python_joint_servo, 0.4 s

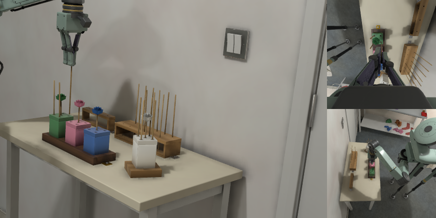R joints -76 113 57 109 56 110 43, 585 90 272, 0 1 -100, 100 1 0, 2. Torso joints 617. Base. Camera -317 -1263 520, 68 69 -23, 72 -68 8
arm.servo_j([-1.328, 1.978, 1.000, 1.900, 0.974, 1.923, 0.756])
arm.gripper.move(0.002)
torso.move(0.617)
base.move(0.000, 0.000, 0.000)

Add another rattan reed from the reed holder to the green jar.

arm.servo_j([-1.337, 1.965, 1.004, 1.927, 0.979, 1.912, 0.747])
arm.gripper.move(0.000)
